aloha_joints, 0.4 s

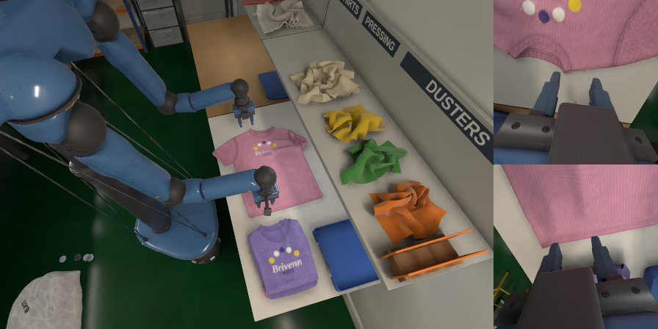R joints 6 10 93 0 -101 -98, 502 -259 80, 3 0 -100, 100 3 3, 47. L joints -8 10 96 -1 -101 -85, 512 162 97, 9 0 -100, -100 4 -9, 46. Torso joints 756. Base. Camera 380 -609 1002, 8 51 -86, 98 -21 -3
[-0.131, 0.176, 1.670, -0.014, -1.760, -1.479, 0.49, 0.105, 0.174, 1.620, 0.003, -1.762, -1.705, 0.50, 0.756, 0.000, 0.000, 0.000]

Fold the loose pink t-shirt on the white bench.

[-0.137, 0.210, 1.551, -0.001, -1.754, -1.478, 0.49, 0.103, 0.193, 1.574, -0.001, -1.762, -1.706, 0.50, 0.756, 0.000, 0.000, 0.000]
